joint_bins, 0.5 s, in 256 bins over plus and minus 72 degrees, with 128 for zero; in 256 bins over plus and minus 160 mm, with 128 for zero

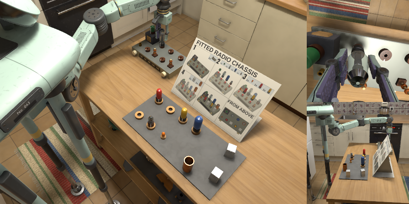R joints -15 100 89 56 82 97 151, 869 -150 124, 1 0 -100, -22 -98 0, 40. Torso joints 617. Base. Camera -177 -581 908, 57 27 -77, 42 -91 0

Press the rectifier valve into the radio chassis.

128 129 128 128 128 129 128 110 128 128 128 128
